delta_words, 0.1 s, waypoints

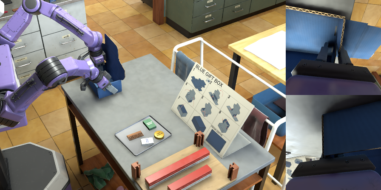R -160 1114 1407, 52 81 27, -46 0 89, 12. L -244 1123 1563, 6 100 3, -44 0 90, 34. Base. Camera 1140, -1 63 77, 100 1 0

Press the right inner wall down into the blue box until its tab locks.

R right 5 down 16 away 2 cw 1 close 10 L left 11 up 74 away 4 tipaway 0 B500500500
